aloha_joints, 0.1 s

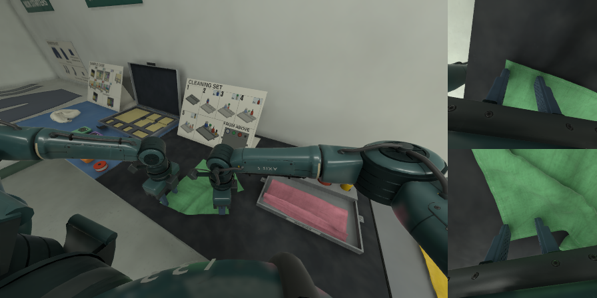R joints 87 -8 -104 85 -92 76 -18, 356 129 15, 1 1 -100, 93 37 1, 40. L joints 102 76 -124 129 78 -72 -37, 321 311 14, 0 1 -100, 100 -3 -1, 40. Torso joints 337. Base. Camera 109 30 475, 72 27 -64, 35 -94 0
[1.788, 1.331, -2.158, 2.258, 1.361, -1.263, -0.653, 0.37, 1.526, -0.148, -1.811, 1.479, -1.602, 1.330, -0.308, 0.36, 0.337, 0.000, 0.000, 0.000]

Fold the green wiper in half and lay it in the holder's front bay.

[1.781, 1.331, -2.162, 2.253, 1.355, -1.255, -0.660, 0.37, 1.520, -0.150, -1.815, 1.474, -1.606, 1.326, -0.305, 0.36, 0.337, 0.000, 0.000, 0.000]
